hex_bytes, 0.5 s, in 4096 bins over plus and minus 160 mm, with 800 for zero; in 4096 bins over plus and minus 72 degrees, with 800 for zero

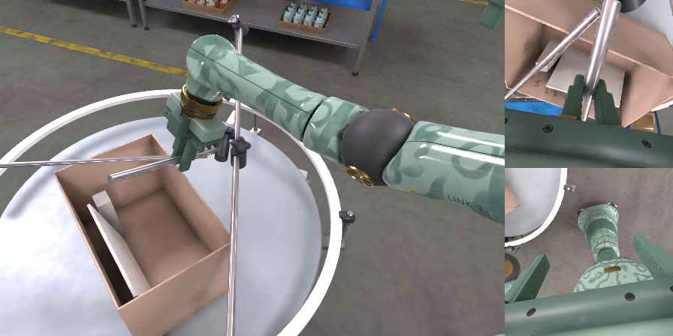R 353 201 467, 0 100 0, 91 0 42, 110. L -119 515 485, -33 94 -13, 66 13 -74, 15. Camera 789, 2 74 67, 100 -3 0

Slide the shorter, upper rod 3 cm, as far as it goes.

8008018008008008000008878017FE800800800FFF
